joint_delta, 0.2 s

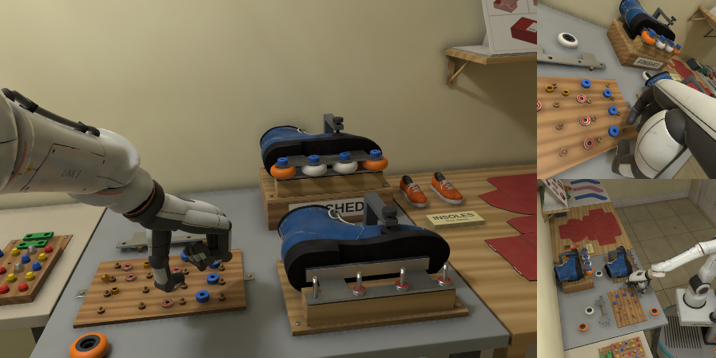R joints -15 -17 131 -52 52 54, 504 39 68, 1 -1 -100, 87 -49 1, 16, tips 24 40 155, 25 93 156, 8 61 105, -14 57 94, -30 55 85. Torso joints 318. Base. Camera -110 -239 516, 90 20 -38, 19 -98 -5

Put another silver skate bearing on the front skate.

R449525508479495562499t500500500i500500500m500500500r500500500l500500500 B500500500
